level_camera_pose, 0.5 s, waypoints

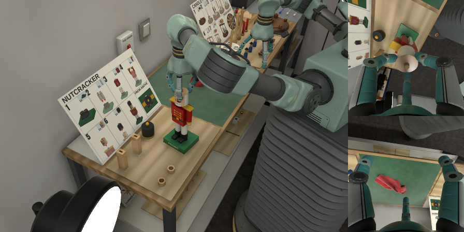R 355 689 1168, 0 100 0, -80 0 -60, 142, tips 0 -82 147, 71 41 147, -71 41 147. L 21 670 890, 0 100 -3, 94 0 33, 43, tips 0 29 146, 22 -17 145, -29 -12 145. Base. Camera 931, 0 66 75, 100 1 0
R589672542500600500420500440142t500500500i500500500m500500500 L505668472500600497594500533043t500500500i500500500m500500500 B500500500

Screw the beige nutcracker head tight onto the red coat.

L505667473501600498593500536044t500501500i501499500m498500500
